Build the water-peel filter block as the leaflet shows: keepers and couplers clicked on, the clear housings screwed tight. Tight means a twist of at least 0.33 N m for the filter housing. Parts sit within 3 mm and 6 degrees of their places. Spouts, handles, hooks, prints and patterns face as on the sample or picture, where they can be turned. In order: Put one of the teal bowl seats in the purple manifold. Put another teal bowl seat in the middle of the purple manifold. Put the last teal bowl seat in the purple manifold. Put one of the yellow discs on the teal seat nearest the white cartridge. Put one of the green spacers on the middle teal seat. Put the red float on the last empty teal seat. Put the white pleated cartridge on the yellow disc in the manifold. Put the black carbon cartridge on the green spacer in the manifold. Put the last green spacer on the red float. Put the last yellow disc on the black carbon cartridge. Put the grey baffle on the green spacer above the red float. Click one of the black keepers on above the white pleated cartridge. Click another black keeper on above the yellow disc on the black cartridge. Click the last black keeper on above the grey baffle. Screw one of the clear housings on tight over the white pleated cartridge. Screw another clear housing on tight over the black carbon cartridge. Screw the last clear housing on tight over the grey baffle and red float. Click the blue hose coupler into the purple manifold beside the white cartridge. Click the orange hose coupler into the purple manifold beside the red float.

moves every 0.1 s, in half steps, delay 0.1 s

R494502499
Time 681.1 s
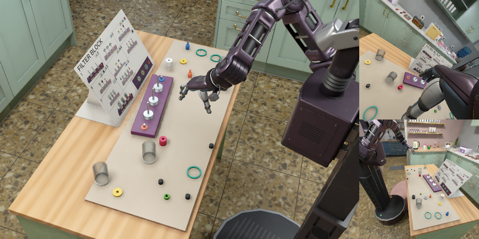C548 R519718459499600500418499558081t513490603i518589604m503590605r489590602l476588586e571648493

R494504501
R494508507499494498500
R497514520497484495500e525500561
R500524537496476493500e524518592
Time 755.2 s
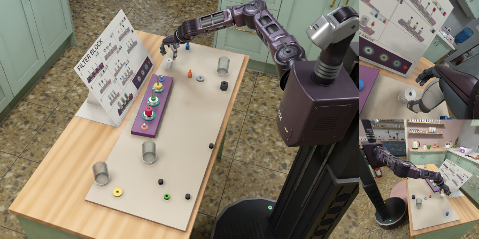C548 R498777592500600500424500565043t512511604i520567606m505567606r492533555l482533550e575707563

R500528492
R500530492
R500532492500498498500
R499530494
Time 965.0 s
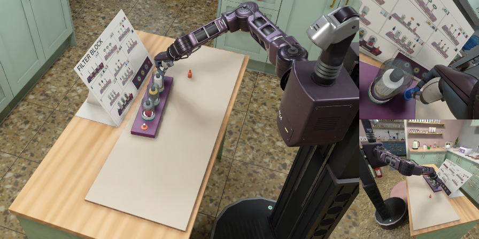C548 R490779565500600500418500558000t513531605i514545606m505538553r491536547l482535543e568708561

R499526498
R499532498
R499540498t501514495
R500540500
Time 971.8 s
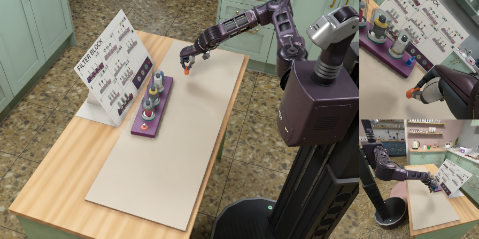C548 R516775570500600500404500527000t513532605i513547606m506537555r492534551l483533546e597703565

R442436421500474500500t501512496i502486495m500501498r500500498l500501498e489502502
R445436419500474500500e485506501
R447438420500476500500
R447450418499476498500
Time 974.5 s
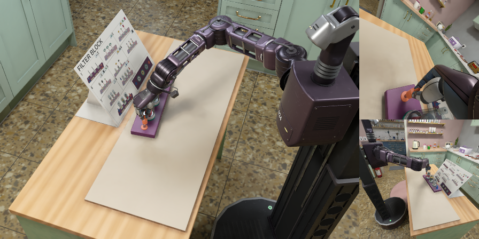C548 R476773495500600500413500451000t512531605i513546606m506538553r491535547l482535543e542714546

hold
R497504497
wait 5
R495510497
R493518494
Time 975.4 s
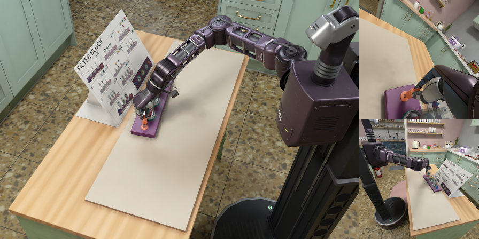C548 R476773496500600500413500451000t512531605i513546606m506538553r491535547l482535543e542714546

R495524495
R499526498
R498524500
R498520500
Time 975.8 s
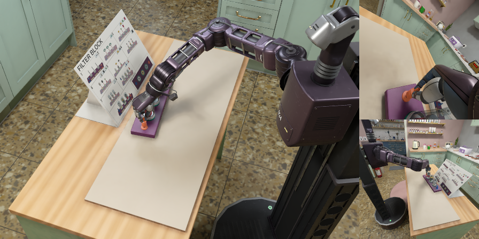C548 R476777495500600500413500451000t512531605i513546606m506538553r491535547l482535543e542716545

hold
hold
R497516497
R497524497
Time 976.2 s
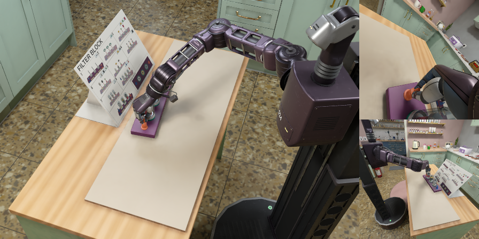C548 R476779496500600500413500451000t512531605i513546606m506538553r491535547l482535543e542716545

R499532498
R499538498
R498538500
R498534500
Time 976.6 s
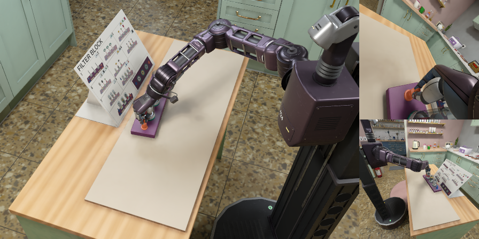C548 R476779495498600500413498451000t511531605i514545606m506538553r491535547l482535543e541717544

R498522500
R498510500
R498502500
R499498498
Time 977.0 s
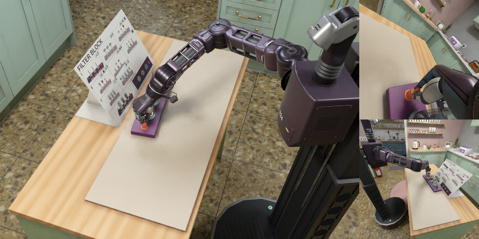C548 R476779495499600500413499451000t512530605i514545606m506538553r491535547l482535543e541717544

R499496498
hold
hold
R499500496t501510496i502490496r500501500
R497502495t500503499i500497499r500501500
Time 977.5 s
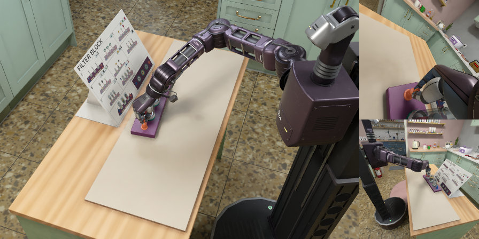C548 R476779495500600500413500451000t512531605i514546606m506538553r491535547l482535543e542716545

Rt500499500i500501500r500499500
R499498498t500497500i499504500r500499500
R499484498t500495500i499505500
R499468498t501484499i499517499m500498503r500499503l500499503
R499446498t501475499i499526499m500499506
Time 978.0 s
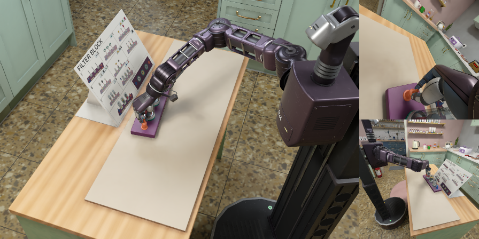C548 R476777495500600500413500451003t512527605i513549606m506538553r491535547l482535543e542716545

R500428500t501467499i499534499m500500505r500499506l500498505
R509422504t500474499i500527499m500500505l500499503
R522426511t500484498i501516498m500500504
R533440518r500500502l501500501
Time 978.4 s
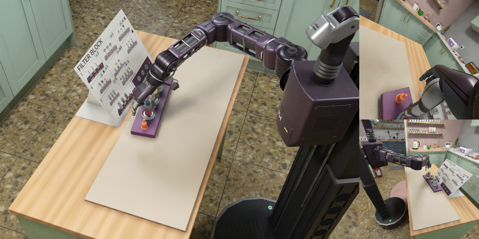C548 R477762496500600500413500451052t513495605i512584605m506537559r492534552l482533547e544710548

R538456521r500500502l501500501
R529472515m499500501l501500501
R517484508l500500502
R506496501m500500501r500500501
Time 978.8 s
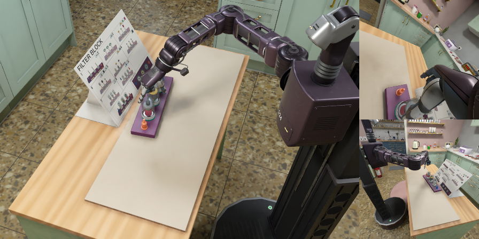C548 R485751500499600500413499451060t513490603i513589604m506536562r492534555l482533548e551706553

hold
R497504497
hold
hold
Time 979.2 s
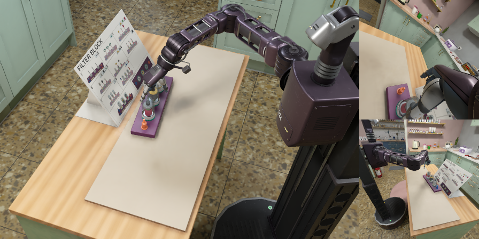C548 R486750501500600500413500451061t513489603i513589604m505536563r492534556l482533550e552706554

hold
hold
hold
hold
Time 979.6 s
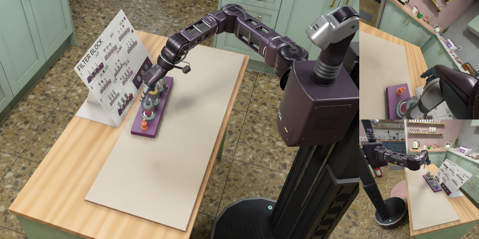C548 R486750501500600500413500451061t513489603i513589604m505536563r492534556l482533550e552706554

hold
hold
hold
hold
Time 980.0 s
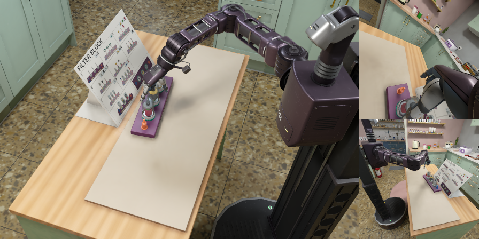C548 R486750501500600500413500451061t513489603i513589604m505536563r492534556l482533550e552706554

done
